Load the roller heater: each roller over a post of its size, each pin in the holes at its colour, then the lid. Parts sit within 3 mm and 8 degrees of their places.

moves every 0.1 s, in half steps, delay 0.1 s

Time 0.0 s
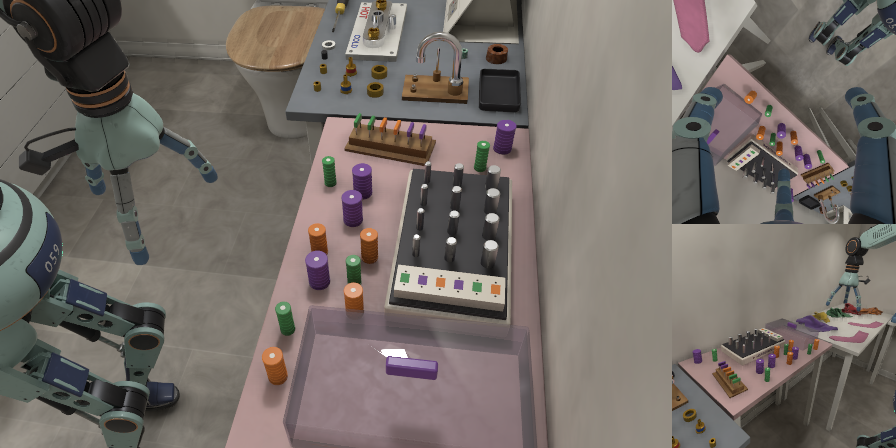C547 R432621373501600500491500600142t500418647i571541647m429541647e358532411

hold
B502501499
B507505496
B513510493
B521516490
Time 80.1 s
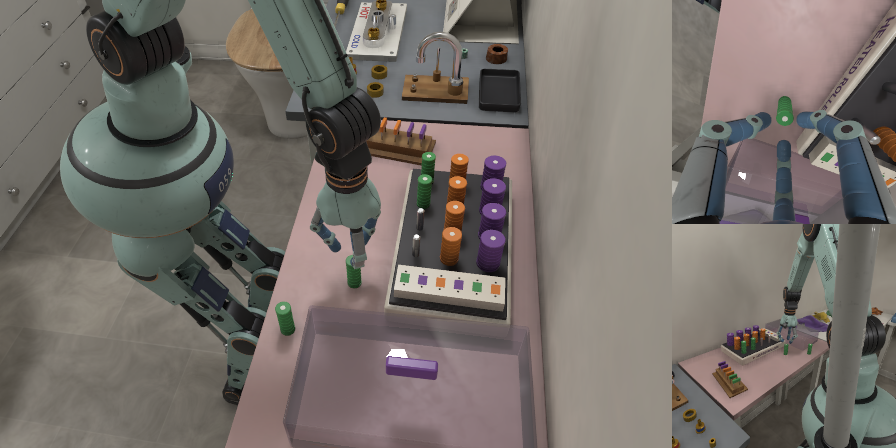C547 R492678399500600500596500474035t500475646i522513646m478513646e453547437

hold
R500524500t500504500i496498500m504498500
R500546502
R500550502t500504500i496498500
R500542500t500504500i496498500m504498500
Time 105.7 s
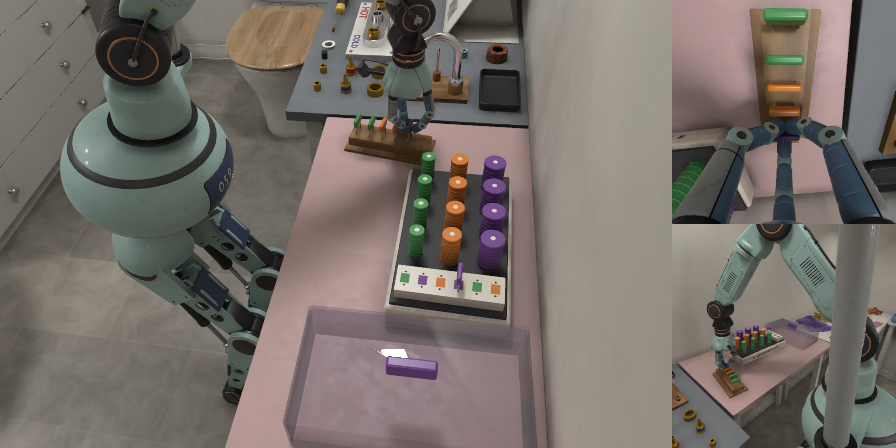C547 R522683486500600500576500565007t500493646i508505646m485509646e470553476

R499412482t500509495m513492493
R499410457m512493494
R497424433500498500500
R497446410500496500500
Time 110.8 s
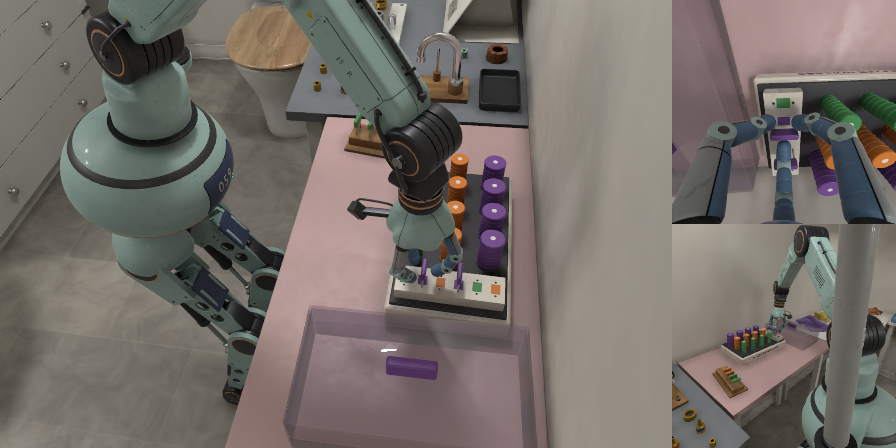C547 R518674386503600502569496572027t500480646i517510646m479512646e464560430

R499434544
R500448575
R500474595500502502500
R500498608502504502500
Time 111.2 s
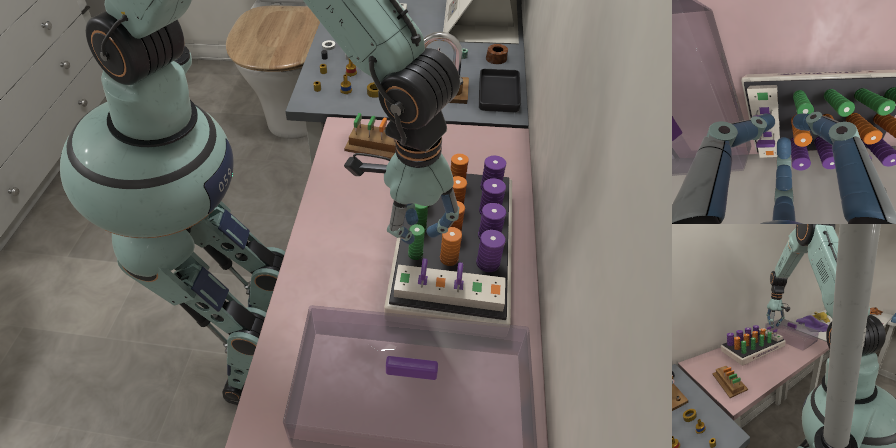C547 R518662398504600502569496572026t500479647i518510646m481511647e459551438

R500510609502504502500
R500512609500504502500
R500512611500504502500
R500512609500504502500
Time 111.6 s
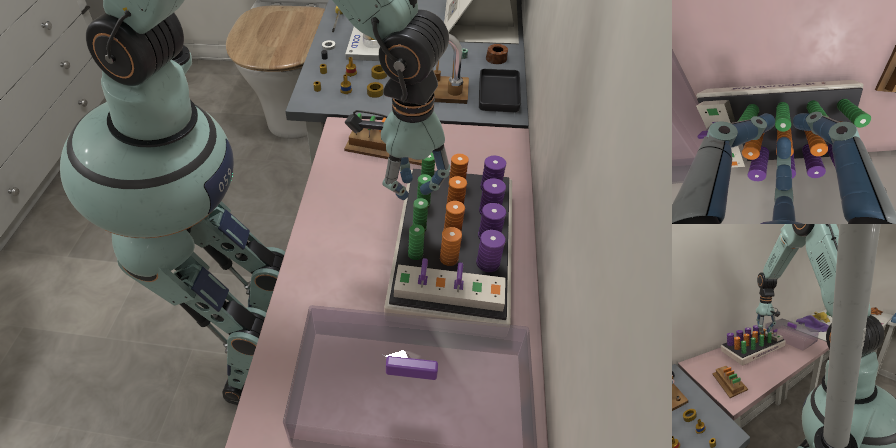C547 R518664422502600501571498570026t500479647i518510646m481511647e457545449

R500512611
R500512609502504500500
R500516609502506500500
R500518608500504502500
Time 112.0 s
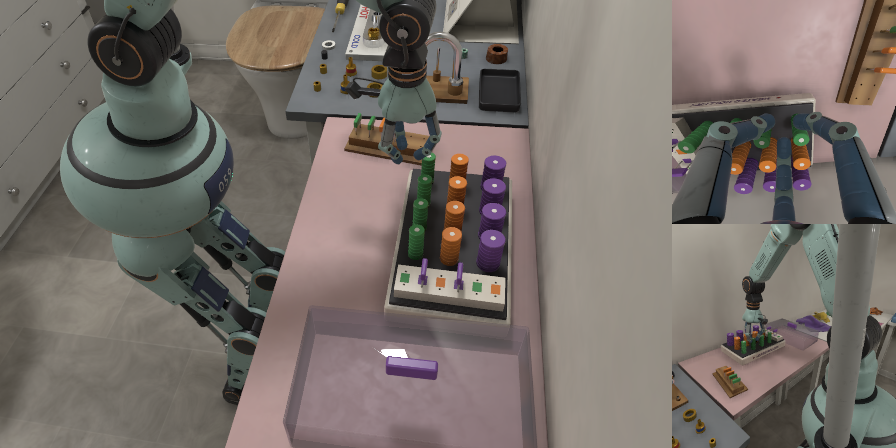C547 R518667447502600500574498567026t500479647i518510646m481511647e456543459

R500522608500504502500
R500528608
R501530606502504500500
R499528601502504500500
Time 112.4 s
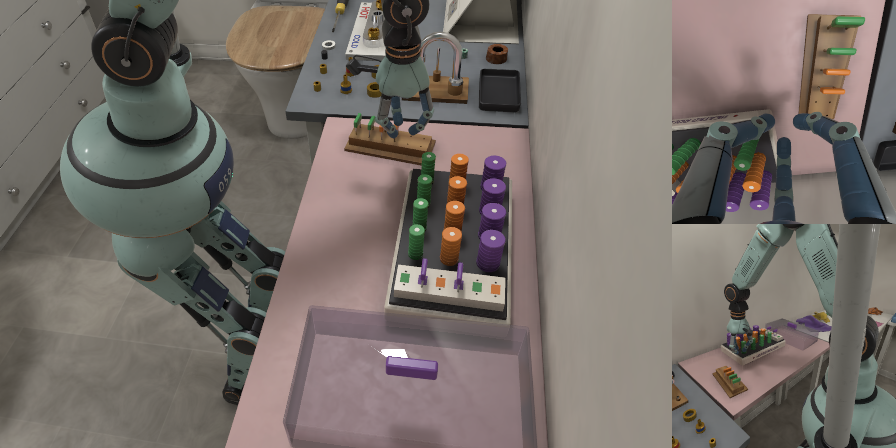C547 R518672471501600499576500565026t500479647i518510646m481511647e459544468

R498524583
R499516557500502500500
R500508526
R501502506
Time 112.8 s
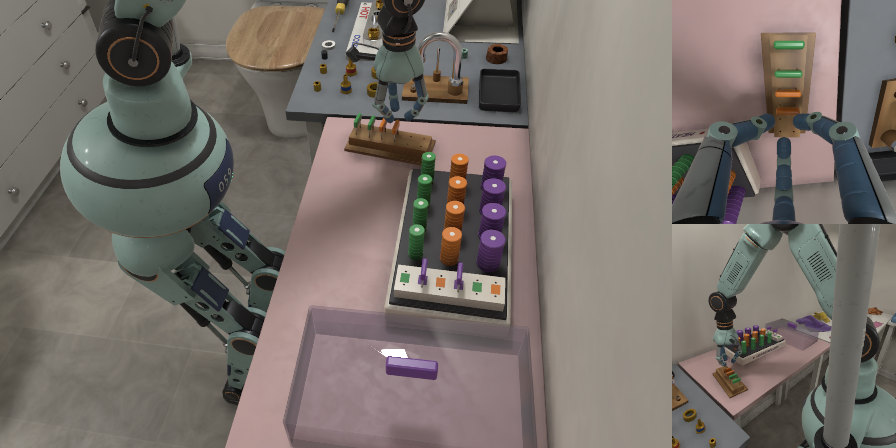C547 R517677487500600499577501564026t500479647i518510646m481511647e463547476

R502500500502500500500
hold
hold
hold
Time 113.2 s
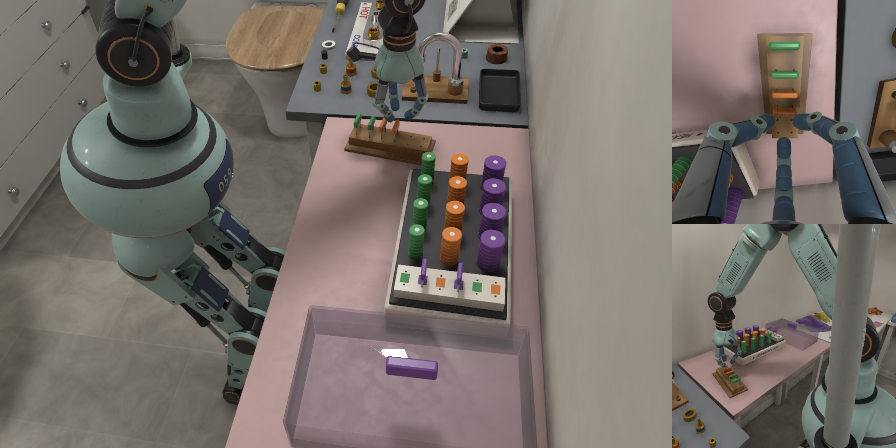C547 R517677487500600500577500564026t500479647i518510646m481511647e463547476

hold
R491520503t500506499i496498500m505497499
R483540507
R487542506t500505500i496498500m505497500
R495534503t500504500i496498500m504498500
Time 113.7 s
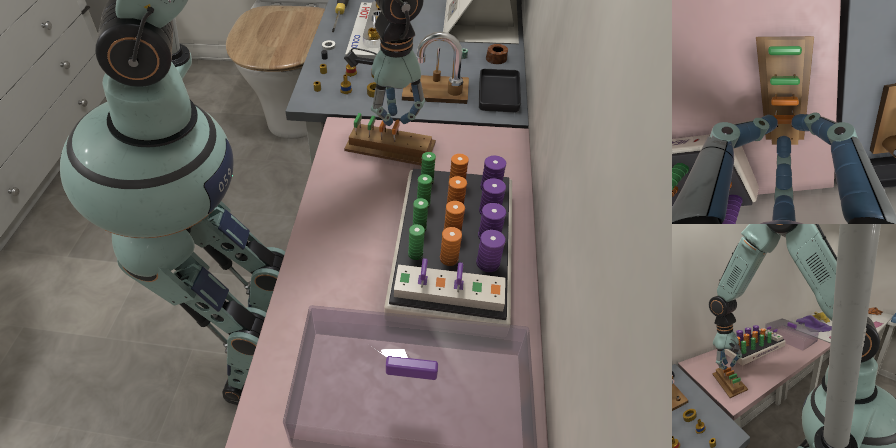C547 R516681488500600500577500564019t500484646i516509647m485509646e465549477

R500522502t500504500i496498500m504498500
R500510500t500505500i496497500m500500499
Rt500500501i496497500
R500502500t500499500i495497500
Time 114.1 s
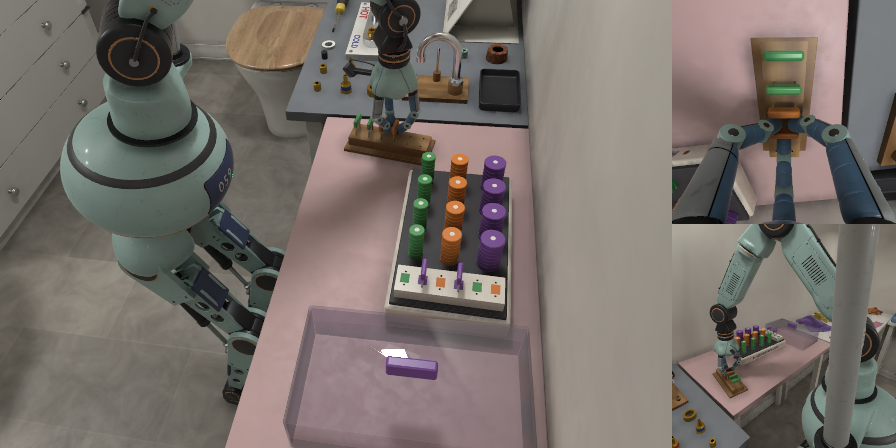C547 R515686488500600500577500564011t500488647i512507647m486508647e468551477

Ri495498500
R500500500i495497499
R500496500t500503499i496498498m503499499
R500480500t500507497i492496495m508495496
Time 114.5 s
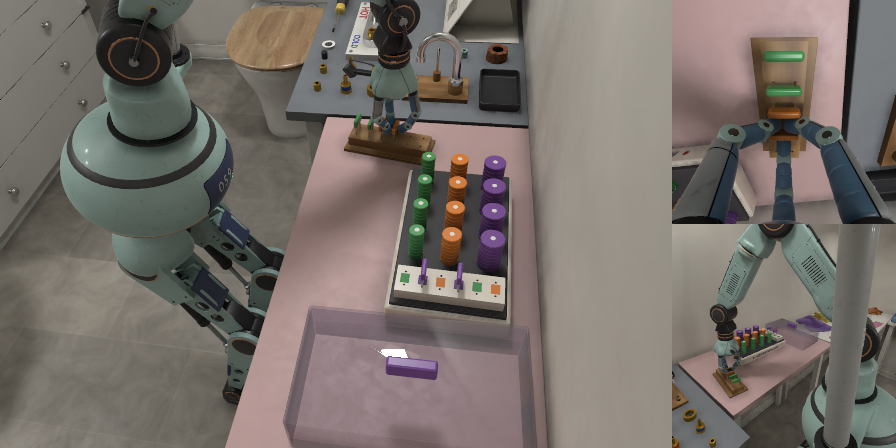C547 R515686488500600500577500564010t500487647i508504647m485508646e468551477

R500458500t500511495i488494491m513493493
R499430494i488494491m514493492
R501412484m513493493
R504412464500508500500t500508496
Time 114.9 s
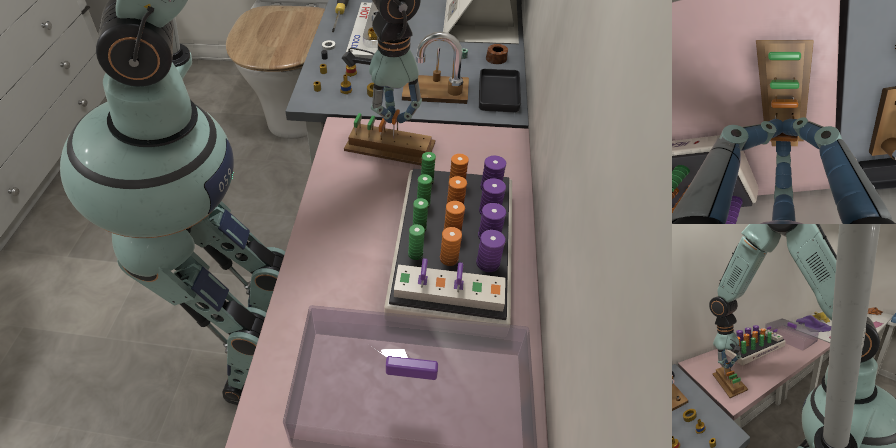C547 R515680488500600500577500564004t500491645i506502645m486507646e462546476

R508424442500518502500
R509448433500536502500i489495493
R510470431500554502500
R510484431500562502500
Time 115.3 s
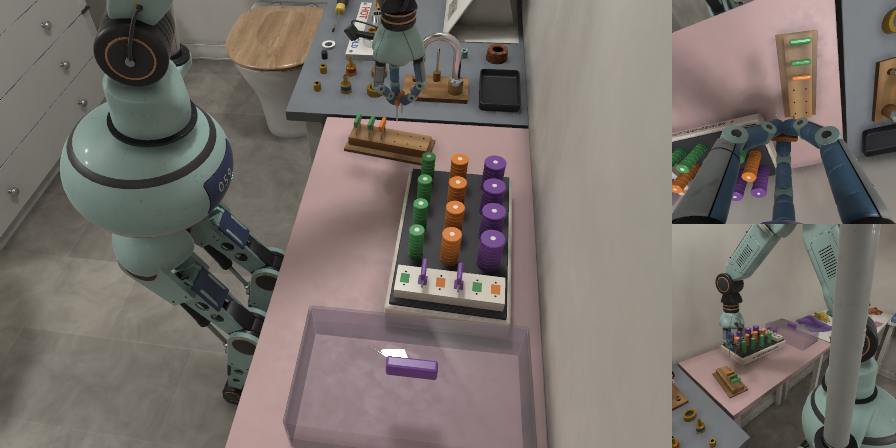C547 R516662478500600500583500555004t500492645i506502645m486507646e452540471

R510490429498564502500
R508492428498564502500
R508494428498564500500
R508496426498564500500
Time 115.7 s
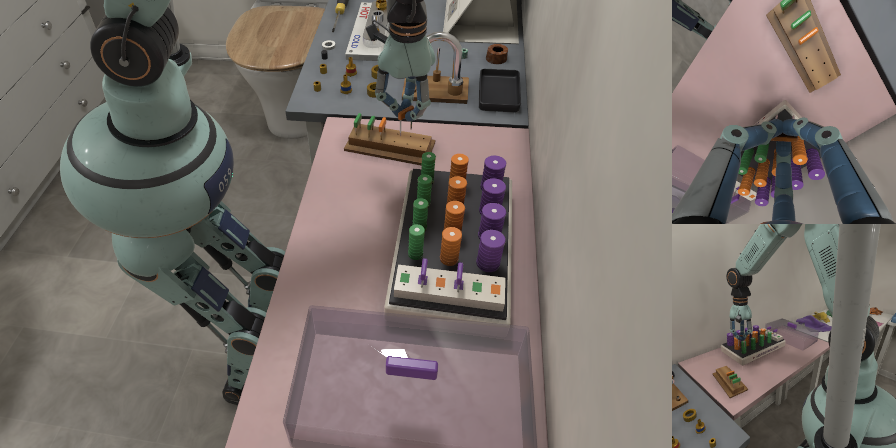C547 R518658461499600500600501506004t500492645i506502645m486507646e452540466

R510496429498562502500
R510498429498562502500
R508500428498562502500
R508500426498564502500
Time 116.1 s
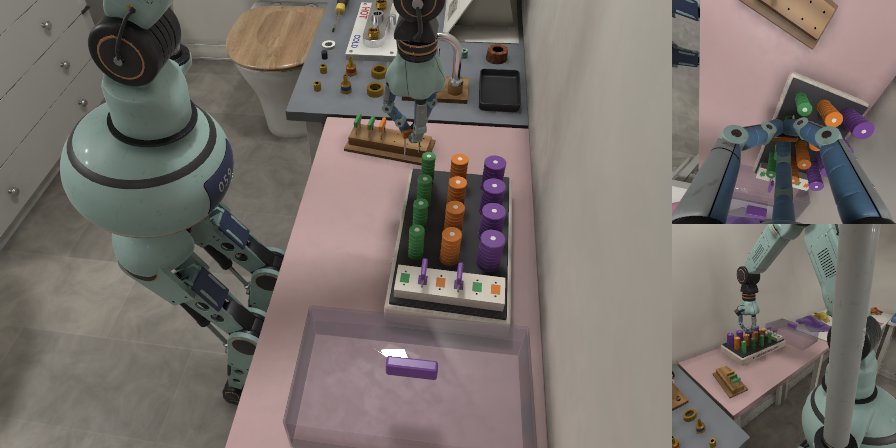C547 R520657445498600500591502458004t500492645i506502645m486507646e454542460

R508500428498562500500
R508500428498564500500
R510500429498564502500
R510500429498562502500
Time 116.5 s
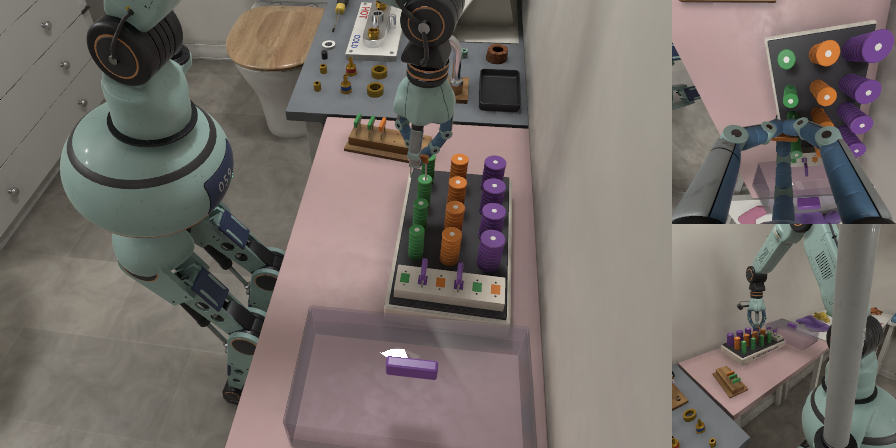C547 R522657428498600501560502420004t500492645i506502645m486507646e457545453

R510500427496564501500
R508500428496562501500
R508500428498564502500
R508502428498564502500
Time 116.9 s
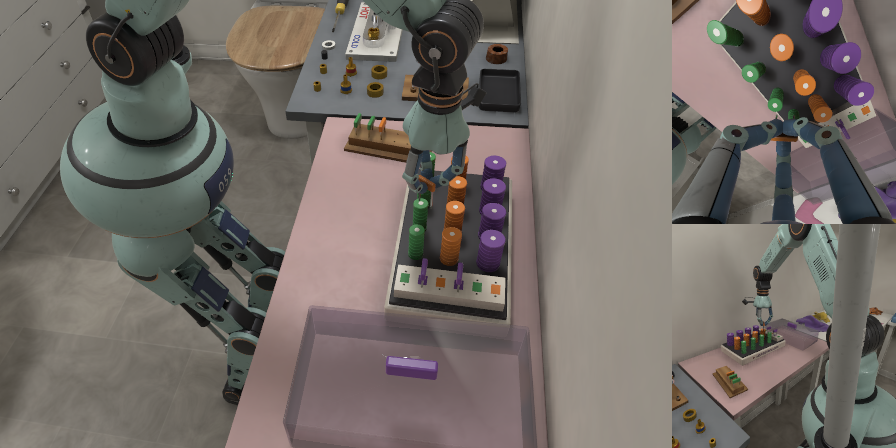C547 R524657413497600501516501401004t500492645i506502645m486507646e461549446

R508502426496564501500
R510502427496562501500
R510504429496564501500
R507516434496564501500
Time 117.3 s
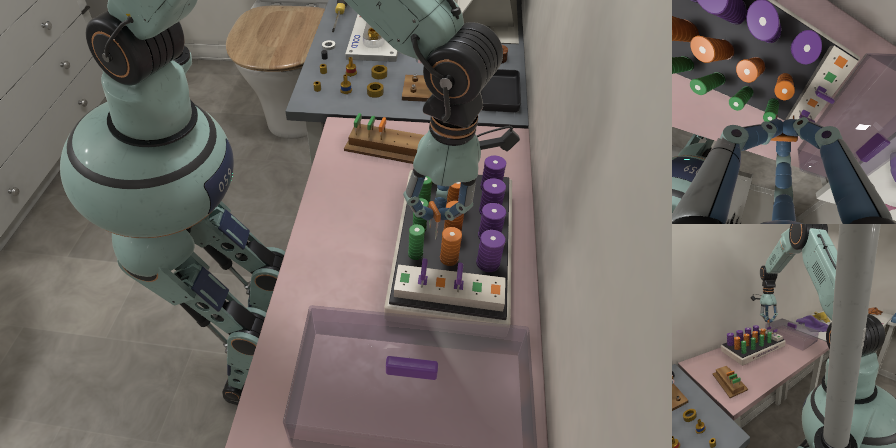C547 R526657397496600501468500405004t500492645i506502645m486507646e464555438

R506530442496558499500
R504546466498536500500
R502552488
R500534500
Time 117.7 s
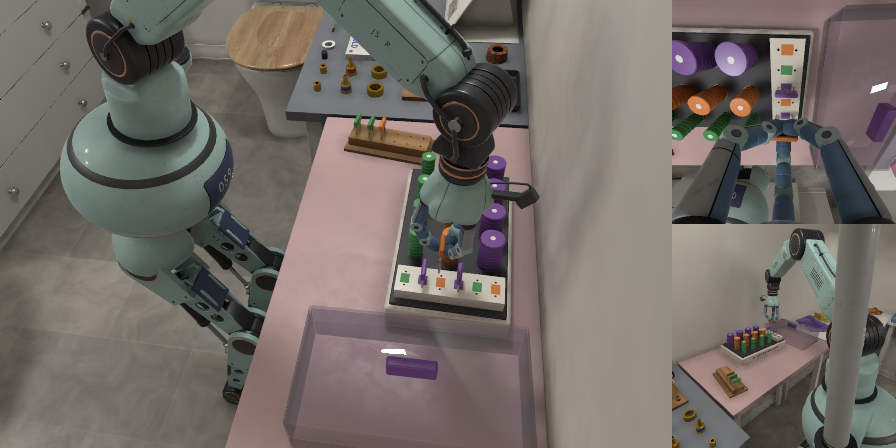C547 R528664385496600502433498425004t500492645i506502645m486507646e468563430

hold
hold
hold
hold
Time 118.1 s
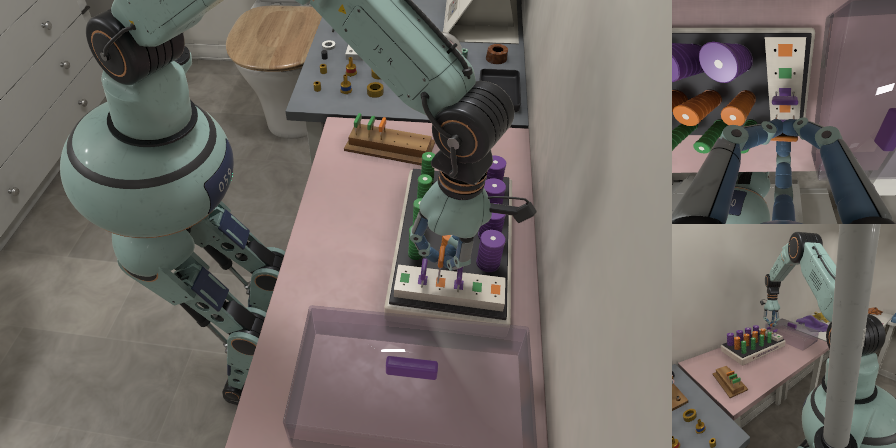C547 R528668385496600501433498426004t500492645i506502645m486507646e469565430

hold
hold
R503500496505500497500
R505502495509498495500
R505502497507498497500
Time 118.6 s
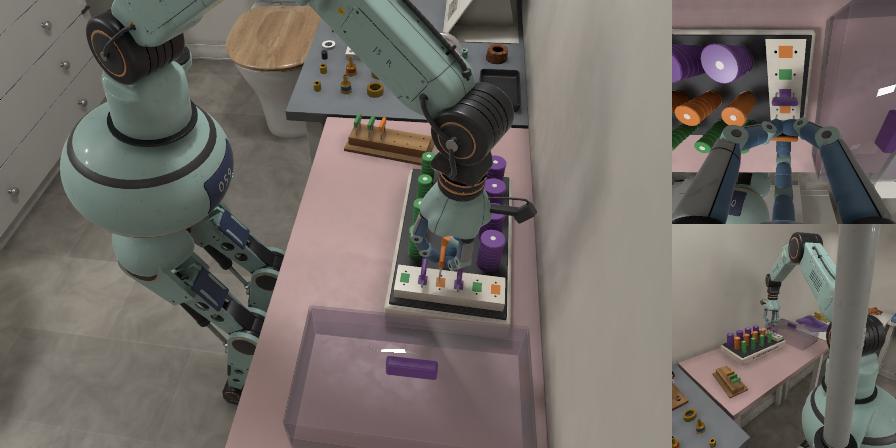C547 R528668384497600504433501425004t500492645i506502645m486507646e468565429

hold
hold
hold
R500500498
hold
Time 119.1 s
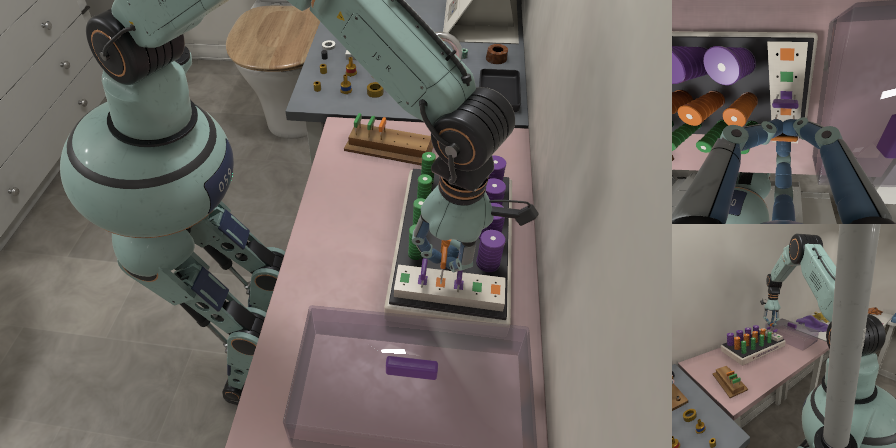C547 R528668384498600505434503425004t500492645i506502645m486507646e469566428

hold
hold
R500508500502500500500
R500516500502500502500
R498518498
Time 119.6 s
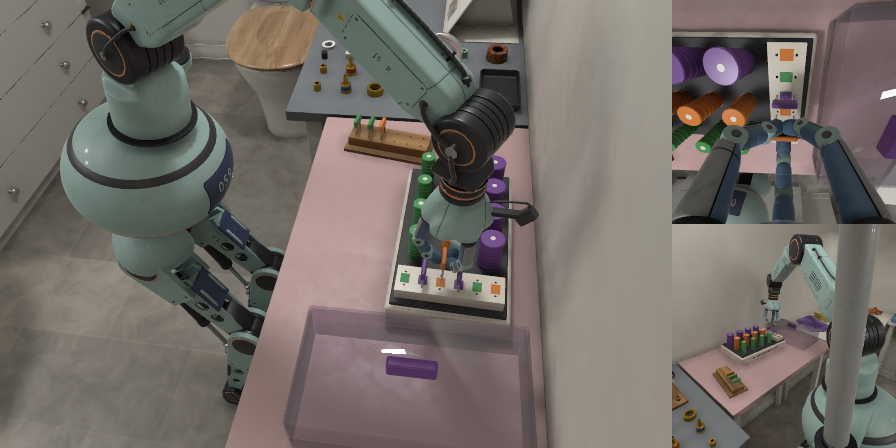C547 R529669384498600506434503425004t500492645i506502645m486507646e469567428

R500516500
R500514500
R500514500
R500516500
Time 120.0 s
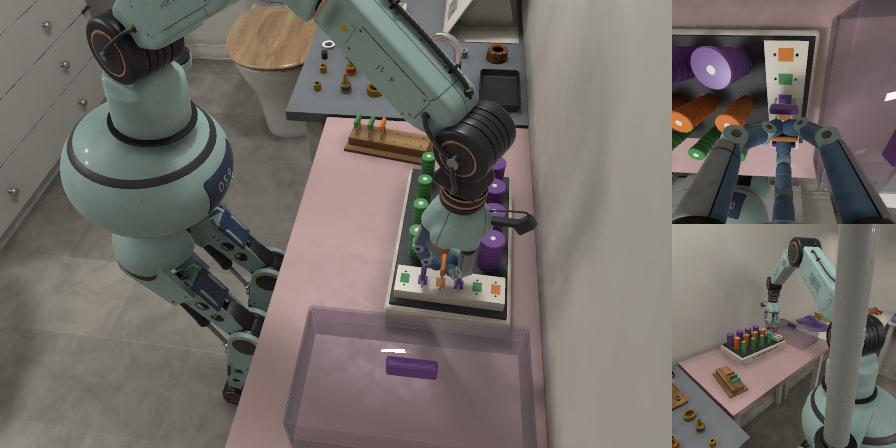C547 R529672384497600506434502425004t500492645i506502645m486507646e470569427

R500516500
hold
R500502500
hold
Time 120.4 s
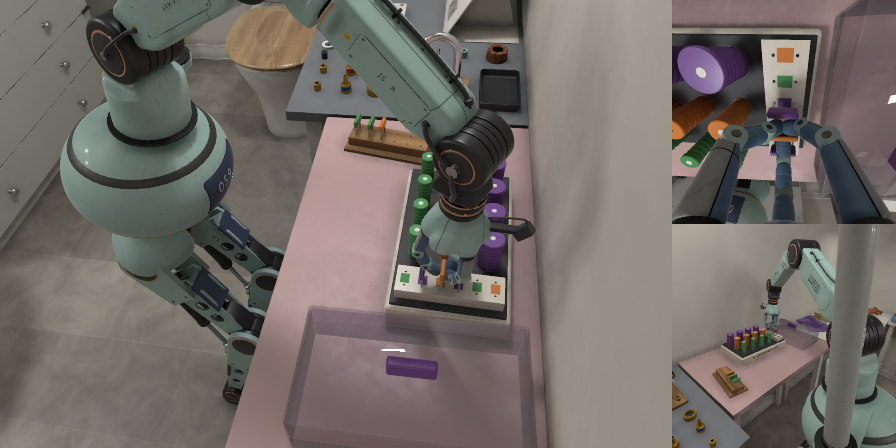C547 R529675384497600506434502425004t500492645i506502645m486507646e471570426

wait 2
Rt500506497i491496495m511494495
R500498500t500499499i499500498m506497498
Rt500493501i507505501m500501500
Rt500491502i509506502m499501501
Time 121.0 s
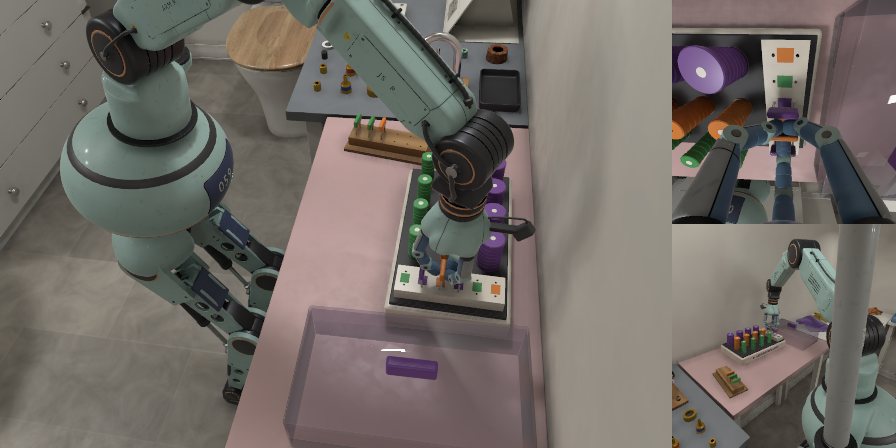C547 R529675384497600506434502425005t500491645i506502645m486507646e471570426

Rt500492502i509507502m499502501
Ri507506502
Rt500499500i502502500m499500500
R500492500t500497500i503502500m496502500
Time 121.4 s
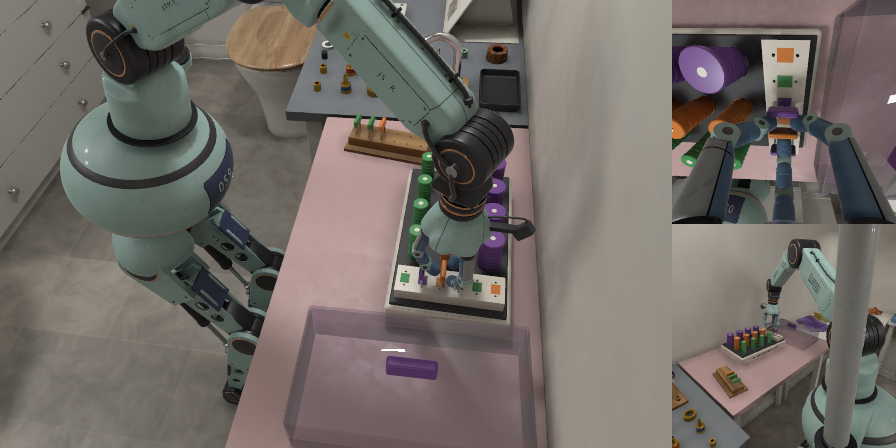C547 R529675384497600506434502425020t500482647i516509647m485509647e471570427

R499464504
R496438513i502501500
R487434542i501500500
R478450573
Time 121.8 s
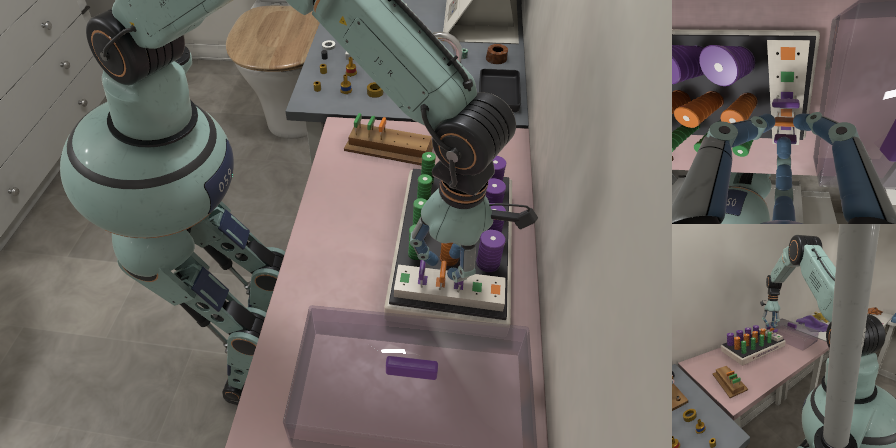C547 R528668385497600506434503425026t500479647i518511647m482510647e468566429

R472478593500504500500
R469504602
R468516606500504500500
R468516606498504500500
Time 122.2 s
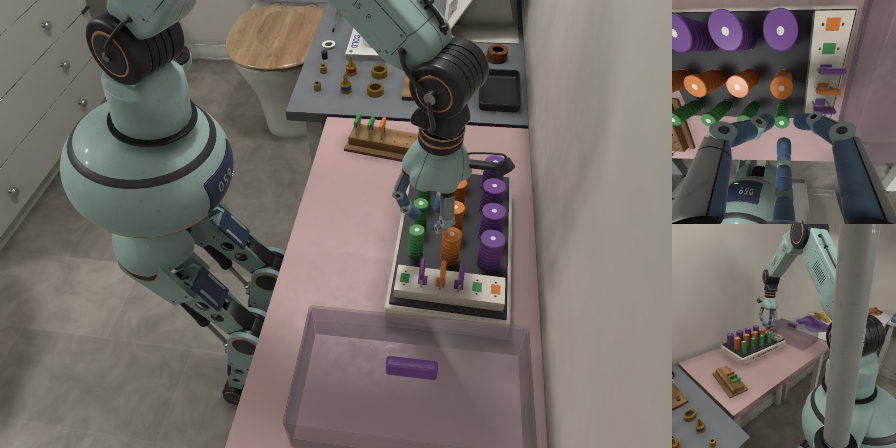C547 R523662401498600506433502426027t500479647i518511647m481511647e462553440

R468516606498504500500
R470516607500506500500
R468516604500506500500
R468516604500504500500
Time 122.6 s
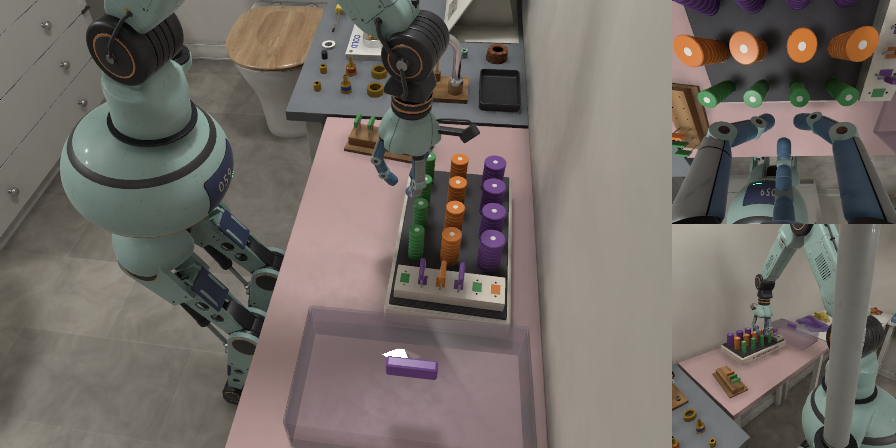C547 R515666427498600504430502429027t500479647i518511647m481511647e457545451

R468516604500504500500
R468516604498504500500
R470516605498504500500
R468518604500504500500
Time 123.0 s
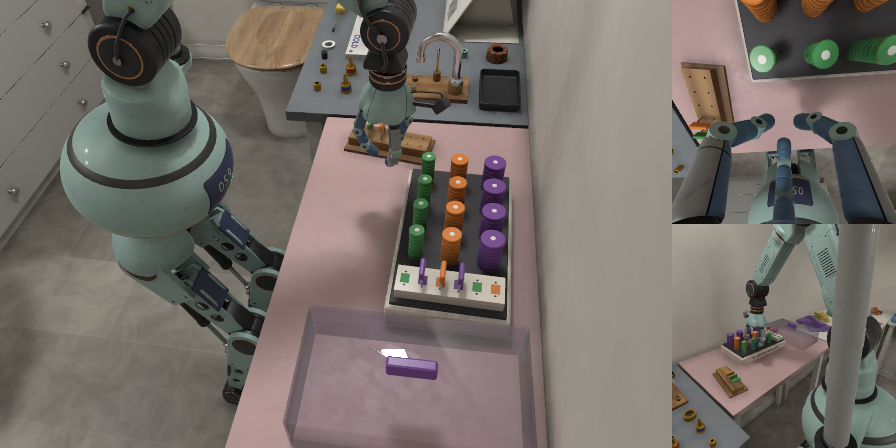C547 R509669448499600503428501431027t500479647i518511647m481511647e454541461

R468516604500504500500
R468516606500506500500
R470516605500506500500
R471516601500504500500
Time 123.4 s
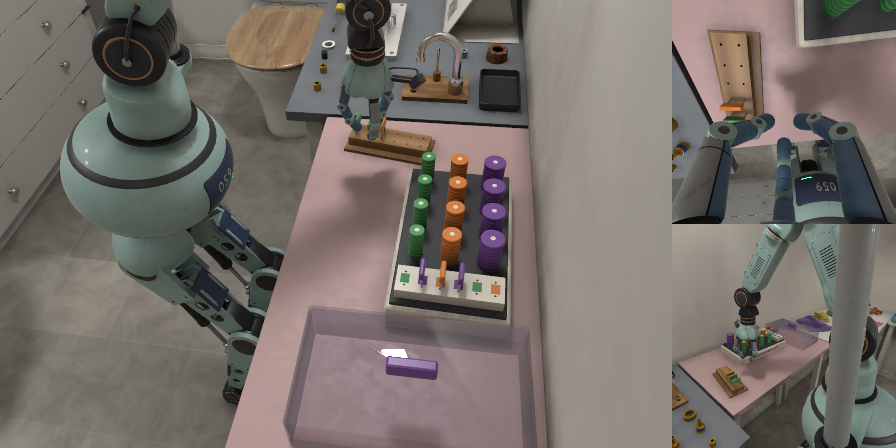C547 R501673474499600501425500434027t500479647i518511647m481511647e452539470

R473516591500504500500
R477512575
R487508544
R495504517
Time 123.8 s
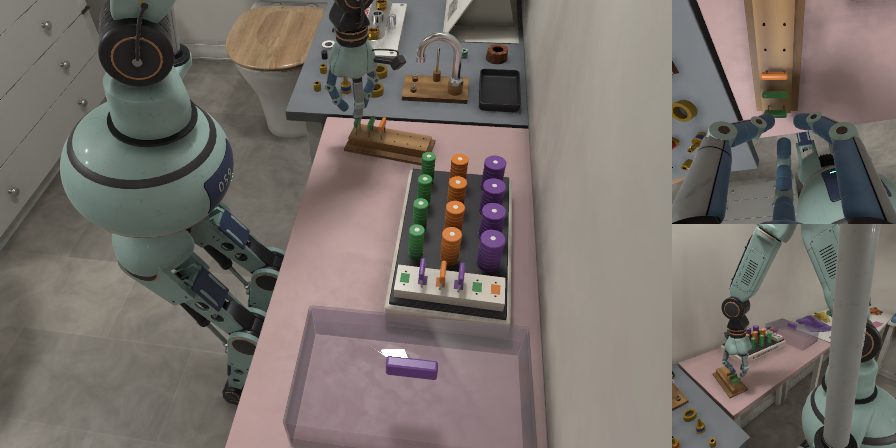C547 R495676494500600500423499436027t500479647i518511647m481511647e452540478

hold
hold
hold
hold
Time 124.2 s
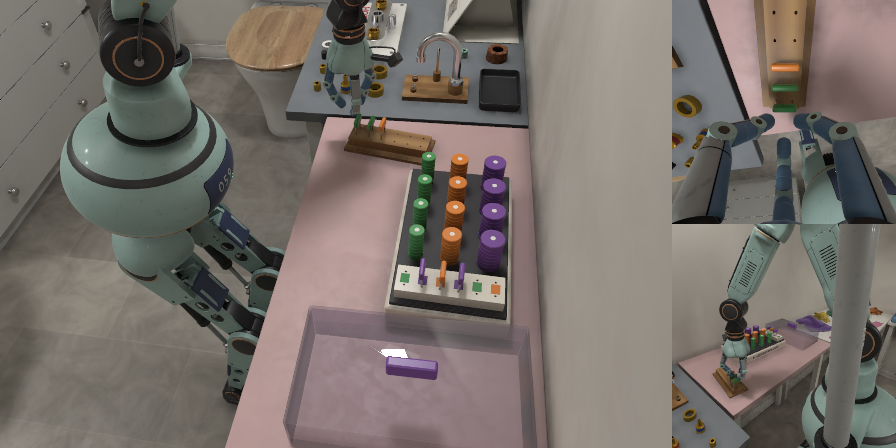C547 R495677496499600500423500436027t500479647i518511647m481511647e453540479

hold
R515520494t500506500i495497500m505497500
R526540490
R519542493t500506500i495497500m505497500
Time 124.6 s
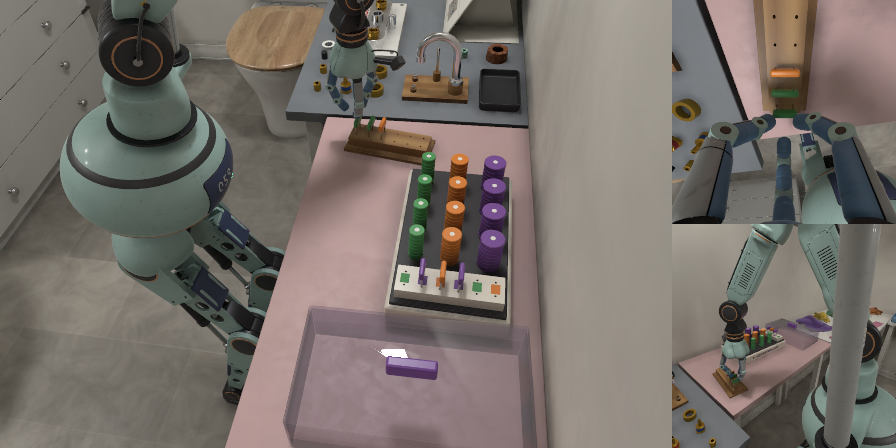C547 R497680495499600500423500436022t500482647i516510647m483510647e455541479

R506534499t500506500i495497500m505497500
R500520500t500506500i495497500m505497500
R500510500t500502499i495497499m501499499
Rt500499499i494497499
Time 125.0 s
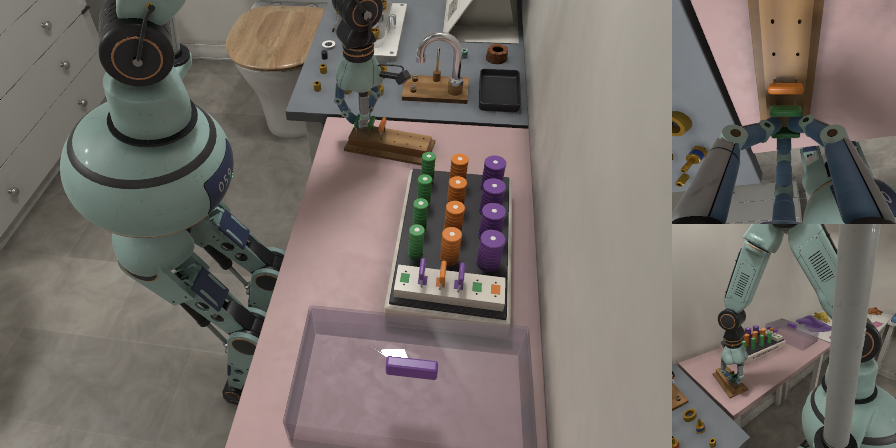C547 R498686495499600500423500436010t500489647i511506647m487508648e461546480

Ri494497499
hold
Rt500502499i497499498m504498498
R500498500t500506498i492497495m509495496
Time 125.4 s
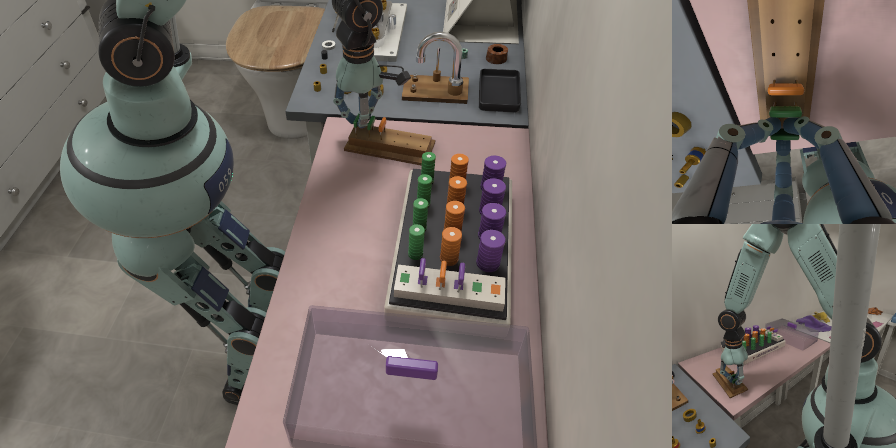C547 R498686495499600500423500436009t500487646i508503647m486507647e462546480

R500480500t500510496i488494492m514493493
R500458498t500510495i487494491m515492491
R501432494m515492492
R501418482i488495493
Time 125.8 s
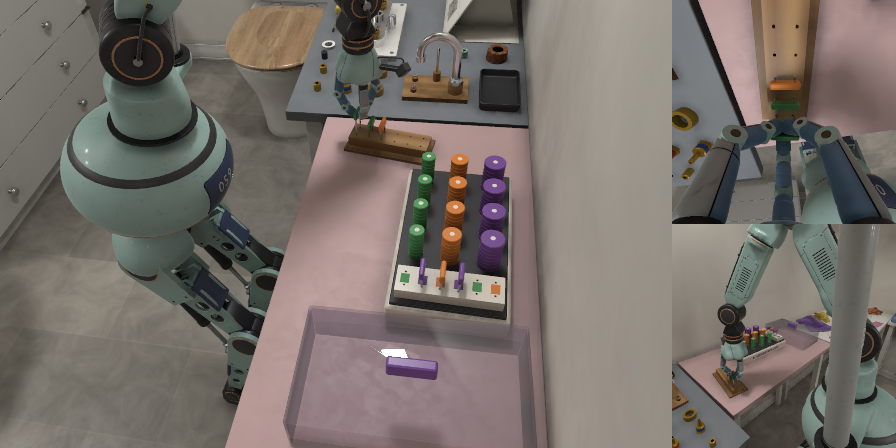C547 R498680494500600500423500436004t500491645i506502645m487507646e458544479

R507436446500498500500t500507496
R513462411500496502500
R517478395500496502500
R518484392500496502500
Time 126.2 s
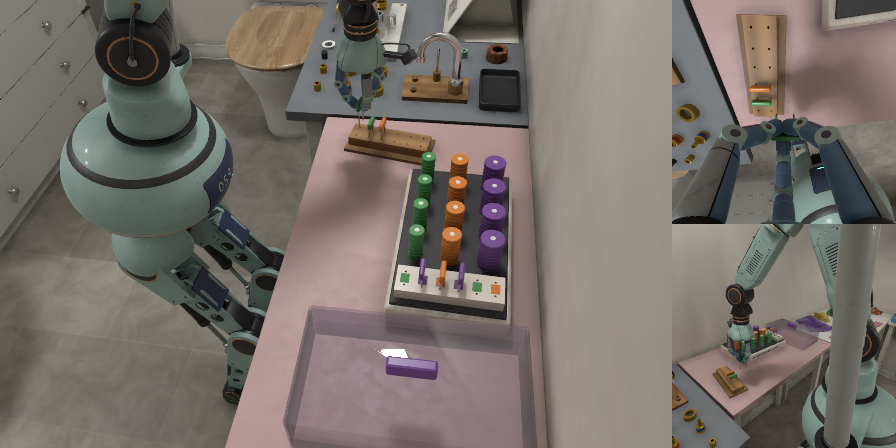C547 R500668480499600501425500434004t500491645i506501645m487507646e448537473

R516486391500496502500
R516486391498496502500
R516486391498496502500
R516486389498496502500
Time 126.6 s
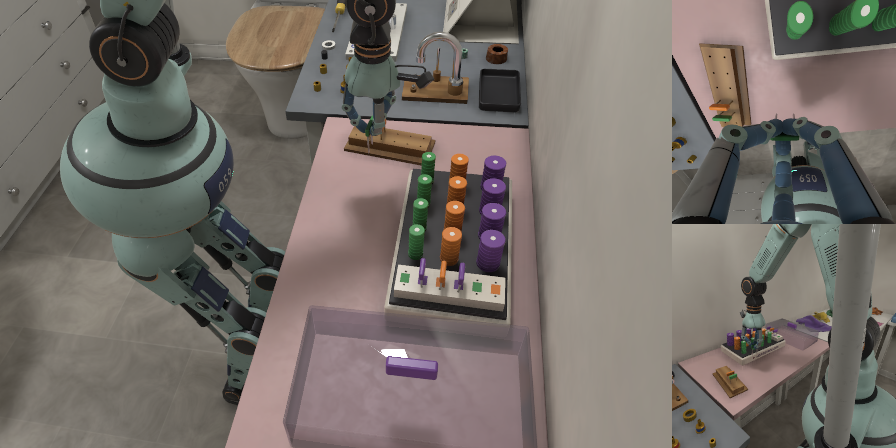C547 R504664456498600501427500432004t500491645i506501645m487507646e447537465

R516486391498494502500
R516484393
R516484389500496500500
R516486389500496502500
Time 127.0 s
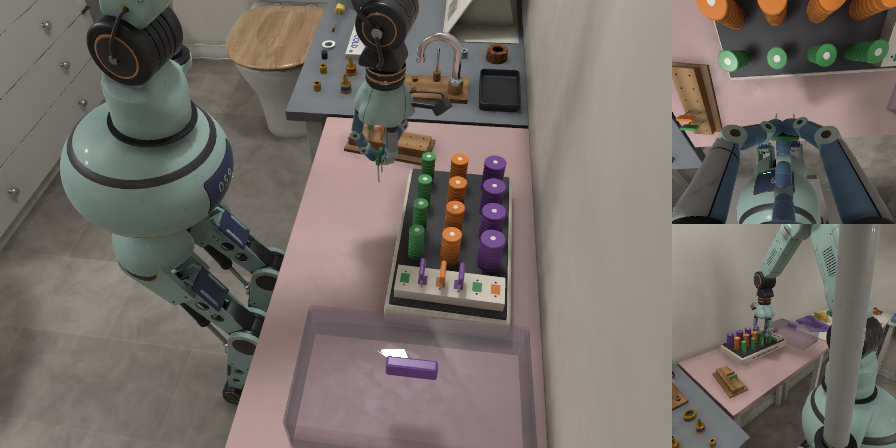C547 R508660433497600501429499430004t500491645i506501645m487507646e449539457

R516486389498496502500
R518488390498496502500
R516494391498496502500
R516502391498496500500
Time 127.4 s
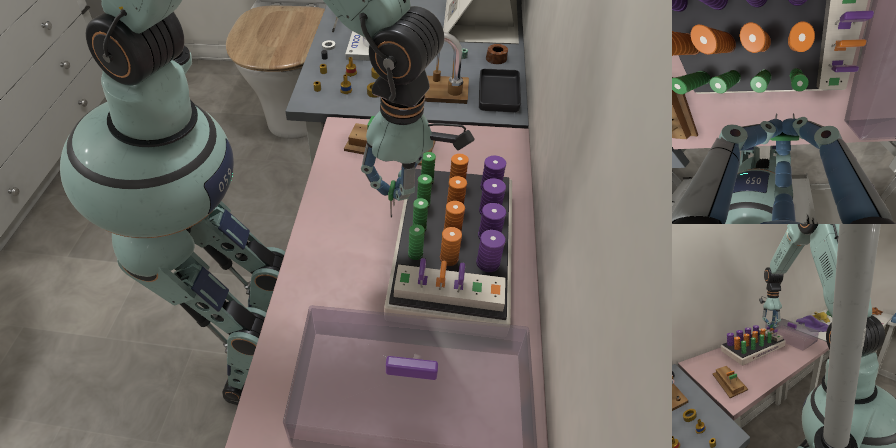C547 R511658408496600501431498428004t500491645i506501645m487507646e453544447

R515522401500496500500
R512542417
R509550449498498500500
R505542485
